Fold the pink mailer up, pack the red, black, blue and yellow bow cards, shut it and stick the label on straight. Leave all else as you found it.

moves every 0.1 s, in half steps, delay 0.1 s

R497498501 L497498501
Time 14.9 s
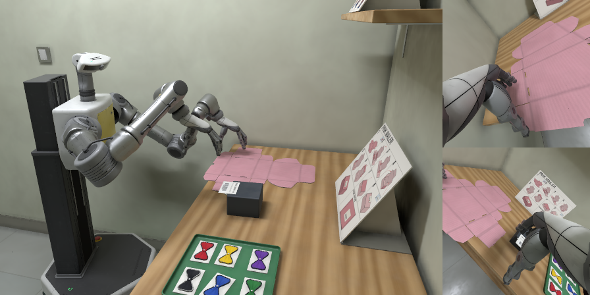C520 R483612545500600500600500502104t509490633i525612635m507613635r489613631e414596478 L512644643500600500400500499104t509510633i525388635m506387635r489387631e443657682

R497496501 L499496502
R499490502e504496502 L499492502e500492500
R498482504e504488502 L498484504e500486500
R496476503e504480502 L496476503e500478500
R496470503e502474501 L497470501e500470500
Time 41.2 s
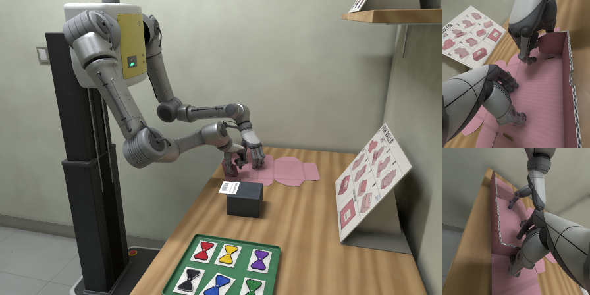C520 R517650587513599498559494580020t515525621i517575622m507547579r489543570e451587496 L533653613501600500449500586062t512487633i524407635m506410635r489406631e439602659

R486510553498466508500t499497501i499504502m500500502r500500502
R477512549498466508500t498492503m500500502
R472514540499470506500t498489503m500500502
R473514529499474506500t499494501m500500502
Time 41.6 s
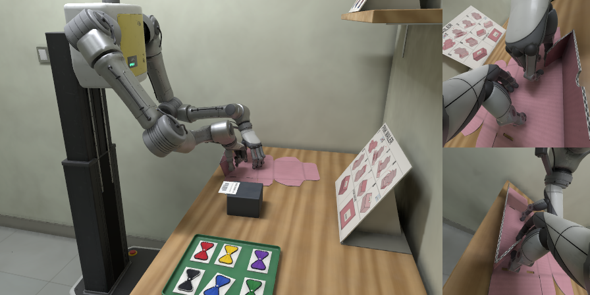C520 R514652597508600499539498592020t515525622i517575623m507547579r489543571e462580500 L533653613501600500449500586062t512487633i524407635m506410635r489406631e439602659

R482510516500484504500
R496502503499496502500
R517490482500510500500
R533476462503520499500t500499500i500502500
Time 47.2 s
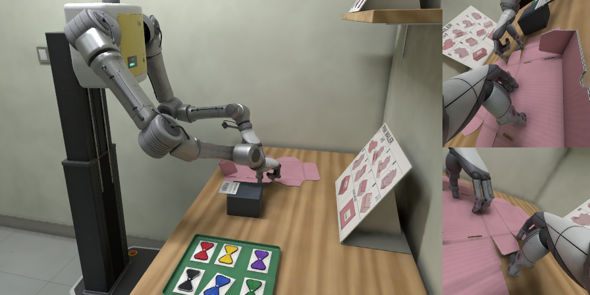C520 R547654567509596527578476558026t515521622i517580623m507547580r489543571e458580492 L533653613501600500449500586062t512487633i524407635m506410635r489406631e439602659

R512474530
R513466535
R509470537
R506474543
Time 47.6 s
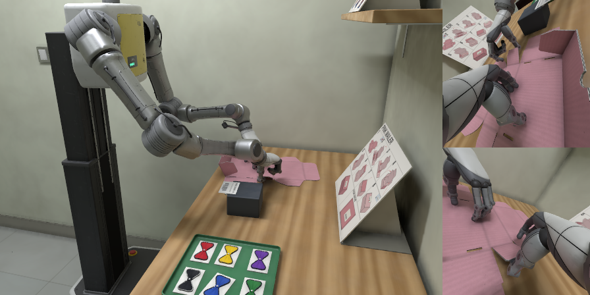C520 R549649574509596527578476558027t515521622i517580623m507547580r489543571e460580495 L533653613501600500449500586062t512487633i524407635m506410635r489406631e439602659

R507478547
R507488547
R508496548
R507506545
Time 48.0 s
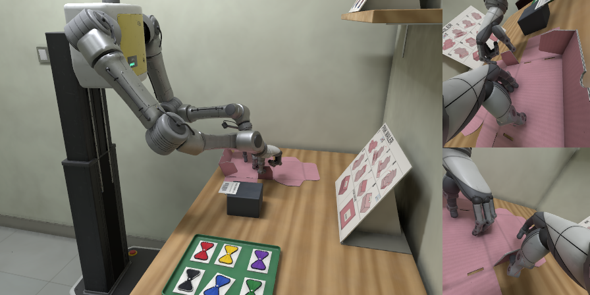C520 R550646583509596527578476558027t515520622i517580623m507547580r489543571e462581501 L533653613501600500449500586062t512487633i524407635m506410635r489406631e439602659

R507512545
R506522540
R506528534
R503534526t500502499
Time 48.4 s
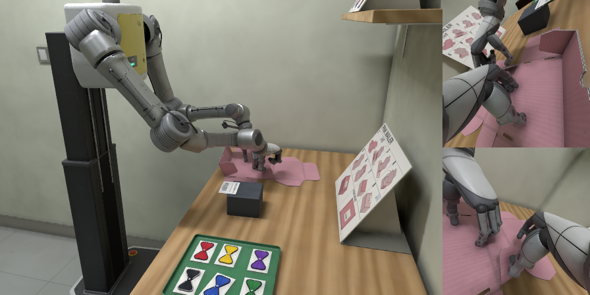C520 R551649591509596527578476558027t515521622i517580623m507547580r489543571e463582511 L533653613501600500449500586062t512487633i524407635m506410635r489406631e439602659

R504534520
R502526510t500501500
R500508500
R494480489
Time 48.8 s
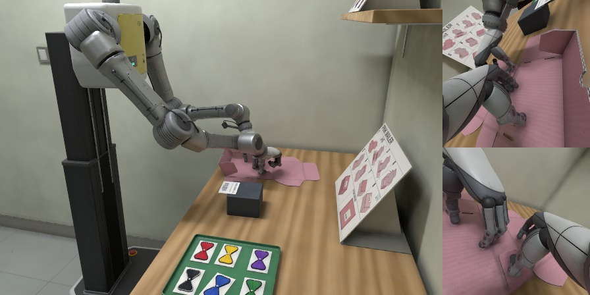C520 R552653594509596527578476558025t515522620i517580623m507547580r489543571e464582515 L532653613501600500449500586062t512487633i524407635m506410635r489406631e439602659

R490448475t500499502e492496441
R487428463e494490422
R479430455500500500500
R462444445496502498500
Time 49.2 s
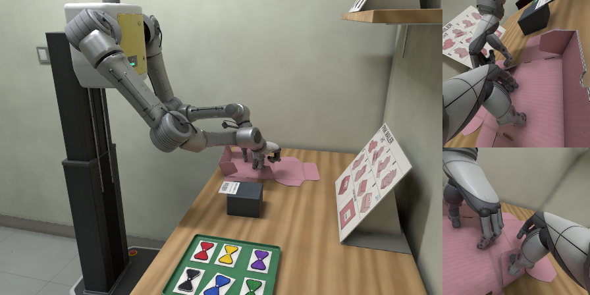C520 R550643589509596527578476557026t515522622i517580623m507547580r489543571e462581502 L533653613501600500449500586062t512487633i524407635m506410635r489406631e439602659

R440458434492504498500
R422478430490506498500
R414492429489506499500
R411504432489504499500
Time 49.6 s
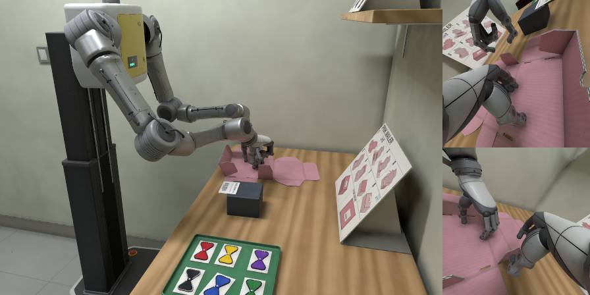C520 R537635575512597521580477556026t515522622i517580623m507547580r489543571e448585486 L533653613501600500449500586062t512487633i524407635m506410635r489406631e439602659

R411508432488504497500
R410510433488506497500
R412516434487506499500
R424536436487506499500
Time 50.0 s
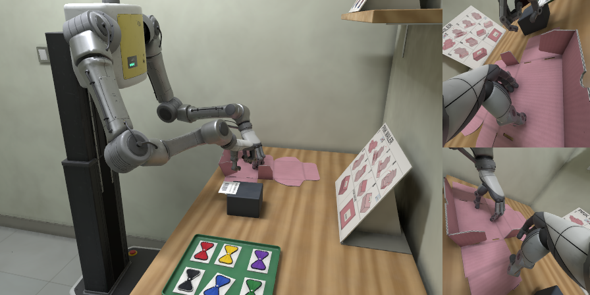C520 R519636560516598513581480554026t515522622i517580623m507547580r489543571e429588475 L533653613501600500449500586062t512487633i524407635m506410635r489406631e439602659

R441554442490504498500
R466544464494504499500
R488520488496502500500
Re504496495
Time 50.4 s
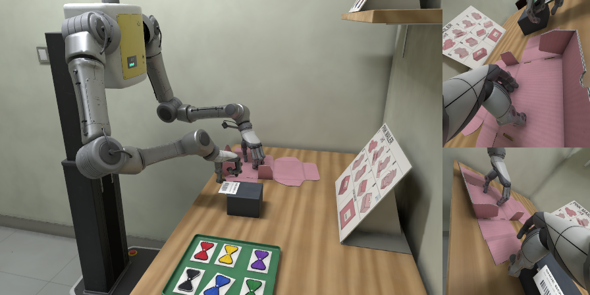C520 R509644550517598507583481553026t515522622i517580623m507547580r489543571e418589473 L533653613501600500449500586062t512487633i524407635m506410635r489406631e439602659

hold
hold
R500520496
R500540491
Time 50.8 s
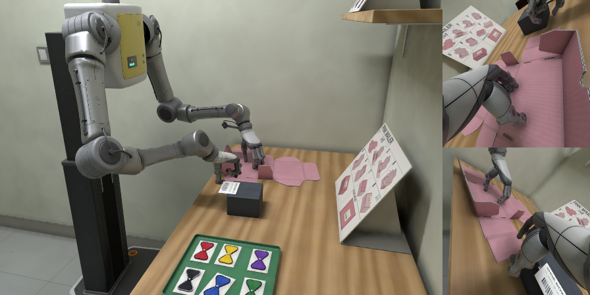C520 R509644550517598507583482553026t515522622i517580623m507547580r489543571e418589472 L533653613501600500449500586062t512487633i524407635m506410635r489406631e439602659

R501550494
R502548501
R501536507
R501524507
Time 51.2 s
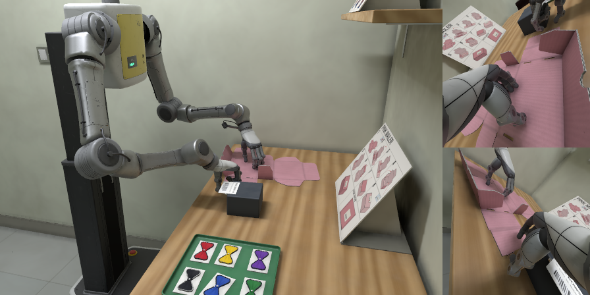C520 R509654549517598507583482553026t515522622i517580623m507547580r489543571e416591476 L533653613501600500449500586062t512487633i524407635m506410635r489406631e439602659

R503510512
R502506514
R504504520
R503502517t500499501
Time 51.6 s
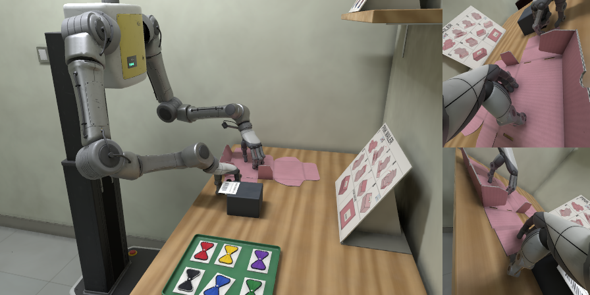C520 R509655551517598506583482553026t515522622i517580623m507547580r489543571e417592478 L533653613501600500449500586062t512487633i524407635m506410635r489406631e439602659

R502498514
R501492512502498501500
R500486509508496502500
R500478509514494504500t501503500
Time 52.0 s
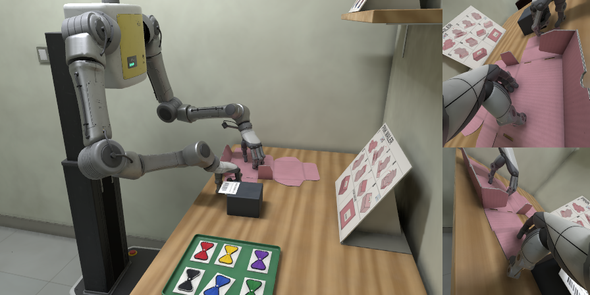C520 R510654552517598507582482554030t514518623i517580623m507547580r489543571e419591477 L533653613501600500449500586062t512488633i524408635m506411635r489406631e439602659

R500472509519492507500t501505499
R502468510521490508500
R500464513521490508500t501506499
R502456519517492506500t501507499
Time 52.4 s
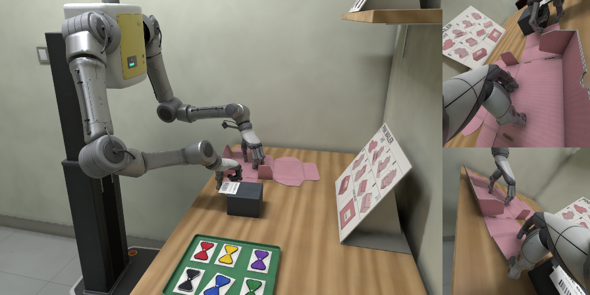C520 R509649553512597520580479557029t514518623i517580623m507547580r489543571e424585469 L533653613501600500450500586062t512488633i524408635m506411635r489406631e439602659

R504450529512494503500
R505446536t501507499
R506444543t501507499
R509444553t501507499
